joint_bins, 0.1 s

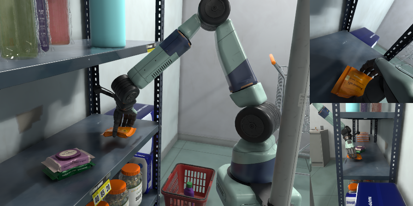R joints -50 29 34 108 -70 61 141, 247 461 870, 9 22 -97, 98 -21 4, 67, tips 16 4 124, 21 87 125, 4 86 125, -13 83 122, -28 84 109. Camera -843 396 1284, 96 -7 -27, -7 -100 2

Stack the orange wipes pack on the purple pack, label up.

123 124 132 130 126 128 127 139 128 128 128 128 128 128 128 128 128 128 128 128 128 128 128
